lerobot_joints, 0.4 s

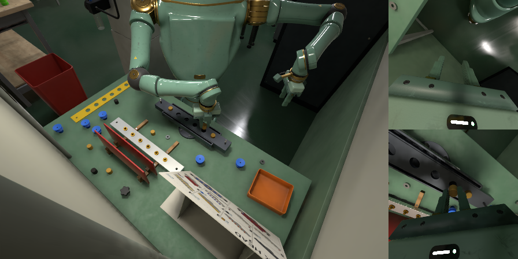R joints 66 8 -76 90 104 -122 113, 423 12 955, 0 -1 -100, -8 100 -1, 21. L joints 115 83 -121 126 -123 96 -80, 342 374 1030, 0 0 -100, -100 8 0, 42. Torso joints 399. Base. Camera 953 -66 1657, -58 3 -81, 3 100 2
{"right_j1.pos": 66.4, "right_j2.pos": 8.3, "right_j3.pos": -76.5, "right_j4.pos": 89.5, "right_j5.pos": 103.5, "right_j6.pos": -121.8, "right_j7.pos": 113.0, "right_grip.pos": 19, "left_j1.pos": 115.3, "left_j2.pos": 82.5, "left_j3.pos": -120.6, "left_j4.pos": 126.3, "left_j5.pos": -122.9, "left_j6.pos": 96.2, "left_j7.pos": -80.4, "left_grip.pos": 39, "t1.pos": 398.5, "forward.pos": 0.0, "left.pos": 0.0, "turn_left.pos": 0.0}

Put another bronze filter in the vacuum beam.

{"right_j1.pos": 65.2, "right_j2.pos": 8.5, "right_j3.pos": -76.6, "right_j4.pos": 89.5, "right_j5.pos": 101.3, "right_j6.pos": -120.8, "right_j7.pos": 111.8, "right_grip.pos": 0, "left_j1.pos": 115.3, "left_j2.pos": 82.6, "left_j3.pos": -120.6, "left_j4.pos": 126.3, "left_j5.pos": -122.9, "left_j6.pos": 96.1, "left_j7.pos": -80.4, "left_grip.pos": 39, "t1.pos": 398.6, "forward.pos": 0.0, "left.pos": 0.0, "turn_left.pos": 0.0}
